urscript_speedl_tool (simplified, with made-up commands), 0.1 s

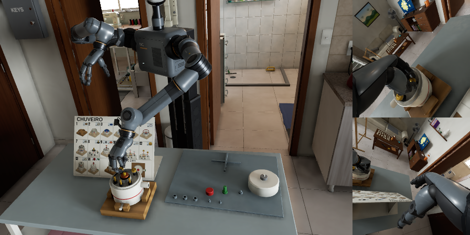R -409 426 1217, 0 100 0, -67 0 -75, 96, tips 17 -13 122, 29 106 123, 6 107 125, -18 107 121. L -298 720 913, 1 100 0, 50 0 87, 10, tips 17 -35 123, 25 -61 124, 6 -61 125, -13 -42 57. Camera 1717, -4 48 88, 100 8 0

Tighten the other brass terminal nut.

right: speedl(in_tool([0.000, 0.000, 0.000, 0.00, 0.00, 0.00]), a=5)
right: rq_move(0)
right: set_thumb([0.000, 0.000, 0.000])
right: set_index([0.000, 0.000, 0.000])
right: set_middle([0.000, 0.000, 0.000])
right: set_ring([0.000, 0.000, 0.000])
left: speedl(in_tool([0.000, 0.000, 0.000, -0.08, 0.01, 1.43]), a=5)
left: rq_move(255)
left: set_thumb([0.000, 0.000, 0.000])
left: set_index([0.000, 0.000, 0.000])
left: set_middle([0.000, 0.000, 0.000])
left: set_ring([0.000, 0.000, 0.000])
